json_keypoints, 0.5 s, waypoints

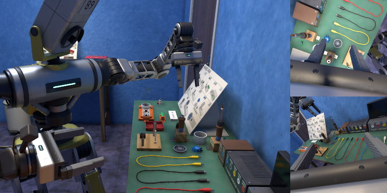R 386 -70 260, 12 99 -7, 97 -13 -19, 110. L 291 416 303, 34 -15 -93, -52 -85 -5, 54. Base. Camera 855 -312 570, -70 63 -33, 66 75 2
{"right": {"points": [372.0, -189.0, 267.9, 322.7, -61.8, 271.8, 449.3, -78.4, 247.3]}, "left": {"points": [250.1, 434.5, 414.6, 271.5, 384.7, 301.3, 310.0, 448.0, 305.0]}, "base": [0.0, 0.0, 0.000]}

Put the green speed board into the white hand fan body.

{"right": {"points": [372.1, -188.9, 267.8, 322.8, -61.8, 271.7, 449.4, -78.3, 247.2]}, "left": {"points": [332.6, 561.5, 325.3, 299.7, 541.3, 205.8, 347.8, 597.8, 206.0]}}
